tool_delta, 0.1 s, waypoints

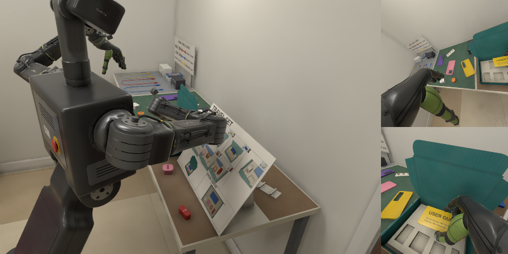R -51 579 1098, -18 87 46, 91 -4 42, 35, tips 15 12 124, 15 79 125, 6 45 62, -10 43 56, -22 42 50. L -331 350 1196, 0 100 0, -56 0 -83, 96, tips 15 12 123, 21 -106 124, 4 -106 125, -13 -107 122, -28 -104 102. Base. Camera 680, 3 47 88, 100 -6 0

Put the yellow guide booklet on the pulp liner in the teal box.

R493506542496499506485t500509499i501491499m500500500r500499500l500500500 L501501500500500500500 B500500500
